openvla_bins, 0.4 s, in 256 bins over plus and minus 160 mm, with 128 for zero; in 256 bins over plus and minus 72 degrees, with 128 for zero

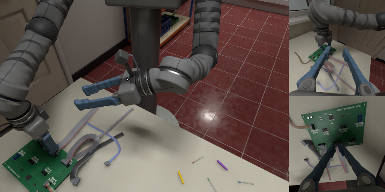R -294 158 616, 6 66 75, -83 -38 40, 10. L -162 3 538, -93 20 30, 10 -64 76, 44. Camera 593, -1 -70 -71

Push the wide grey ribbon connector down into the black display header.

128 132 134 128 128 128 21 128 128 128 128 128 128 90
